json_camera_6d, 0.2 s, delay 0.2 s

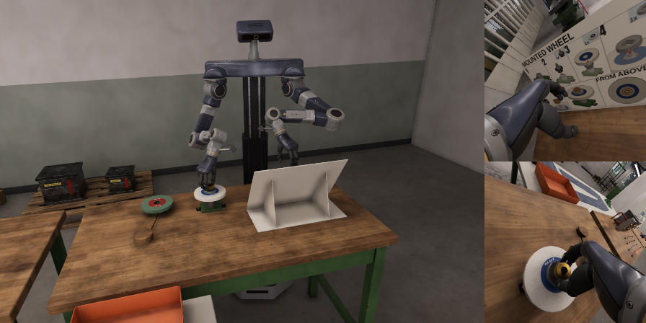R -155 113 1479, 3 92 38, -54 34 -78, 31, tips 15 24 124, 24 70 125, 6 69 125, -10 43 56, -22 41 51. L 212 5 1502, 3 92 38, -62 -28 73, 66, tips 15 -6 124, 24 -87 125, 6 -87 125, -9 -40 66, -21 -39 59. Base. Camera 782, -3 -92 -38
{"right": {"position": [-0.155, 0.113, 1.479], "rotation": [0.844, 0.182, -0.505, -0.536, 0.335, -0.775], "gripper": 0.031, "thumb": [0.015, 0.024, 0.124], "index": [0.024, 0.070, 0.125], "middle": [0.006, 0.069, 0.125], "ring": [-0.010, 0.043, 0.056], "little": [-0.022, 0.041, 0.051]}, "left": {"position": [0.212, 0.005, 1.502], "rotation": [-0.786, 0.260, -0.562, -0.618, -0.280, 0.735], "gripper": 0.066, "thumb": [0.015, -0.006, 0.124], "index": [0.024, -0.087, 0.125], "middle": [0.006, -0.087, 0.125], "ring": [-0.009, -0.040, 0.066], "little": [-0.021, -0.039, 0.059]}, "base": [0.000, 0.000, 0.000]}

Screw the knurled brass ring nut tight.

{"right": {"position": [-0.156, 0.113, 1.478], "rotation": [0.898, 0.144, -0.415, -0.439, 0.356, -0.825], "gripper": 0.036, "thumb": [0.015, 0.020, 0.124], "index": [0.024, 0.073, 0.125], "middle": [0.006, 0.073, 0.125], "ring": [-0.010, 0.043, 0.056], "little": [-0.021, 0.041, 0.051]}, "left": {"position": [0.212, 0.005, 1.502], "rotation": [-0.786, 0.260, -0.562, -0.618, -0.280, 0.735], "gripper": 0.066, "thumb": [0.015, -0.006, 0.124], "index": [0.024, -0.088, 0.125], "middle": [0.006, -0.087, 0.125], "ring": [-0.009, -0.040, 0.066], "little": [-0.021, -0.039, 0.059]}, "base": [0.000, 0.000, 0.000]}
